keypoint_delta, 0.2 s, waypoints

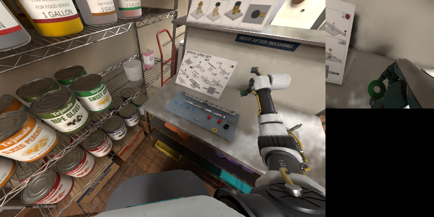R 539 475 547, -23 94 25, 73 0 68, 24, tips 15 19 124, 14 71 125, 6 45 63, -10 43 56, -22 42 51. Base. Camera 1525, 0 76 66, 100 0 0

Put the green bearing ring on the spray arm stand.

R500500500511500510489500490t502528493i504474492m500499501r500500500l500500500 B488482447
